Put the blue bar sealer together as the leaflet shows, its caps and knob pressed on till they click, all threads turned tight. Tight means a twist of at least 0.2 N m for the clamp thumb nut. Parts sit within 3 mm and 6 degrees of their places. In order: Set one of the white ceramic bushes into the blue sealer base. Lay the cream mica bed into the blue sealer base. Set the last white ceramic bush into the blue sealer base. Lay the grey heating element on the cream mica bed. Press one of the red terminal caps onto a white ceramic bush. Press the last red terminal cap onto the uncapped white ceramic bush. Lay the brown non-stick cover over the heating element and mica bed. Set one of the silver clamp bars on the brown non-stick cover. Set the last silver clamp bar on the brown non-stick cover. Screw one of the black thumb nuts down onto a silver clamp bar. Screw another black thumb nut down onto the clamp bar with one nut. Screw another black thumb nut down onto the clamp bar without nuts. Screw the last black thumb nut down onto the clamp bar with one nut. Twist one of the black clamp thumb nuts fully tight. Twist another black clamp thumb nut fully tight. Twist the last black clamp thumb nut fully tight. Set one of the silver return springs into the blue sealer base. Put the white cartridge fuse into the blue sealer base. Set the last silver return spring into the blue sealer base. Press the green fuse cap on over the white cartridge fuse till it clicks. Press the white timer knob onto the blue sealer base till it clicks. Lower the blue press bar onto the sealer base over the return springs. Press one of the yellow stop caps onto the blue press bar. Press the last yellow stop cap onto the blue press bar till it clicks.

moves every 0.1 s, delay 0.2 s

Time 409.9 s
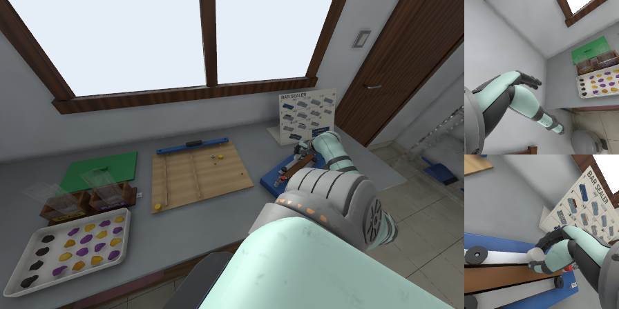C546 R587638384499600500497500600027t513518604i520557605m506558605e592601288 L374528221500600500579500439081t513510603i518411604m503410605e422504142 E448544

R549498510500513499500
R549497511500513499500
R548498511500512499500
R539504509500510499500
R528509506500508499500
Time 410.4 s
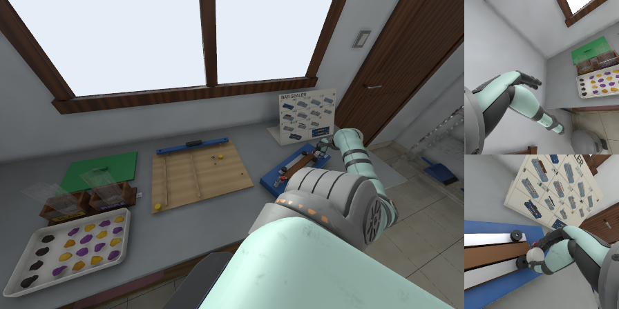C546 R615637390499600500521501598027t513518605i520557605m506558605e594597296 L374528221500600500579500439081t513510603i518411604m503410605e422504142 E448544

R515509504
R504508501
R499505500
R499501500501501499500
R499499499
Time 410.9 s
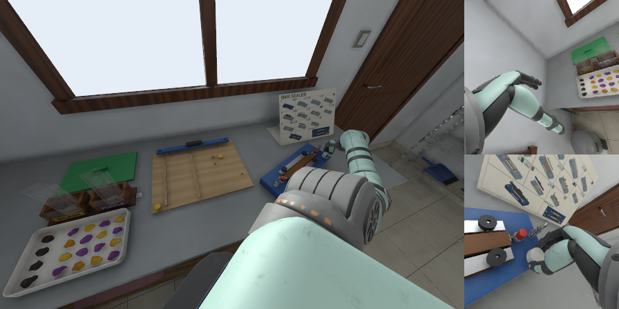C546 R626642392499600499530501595027t513518605i520557605m506558605e593594303 L374528221500600500579500439081t513510603i518411604m503410605e422504141 E448544

hold
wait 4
R498498500
hold
hold
hold
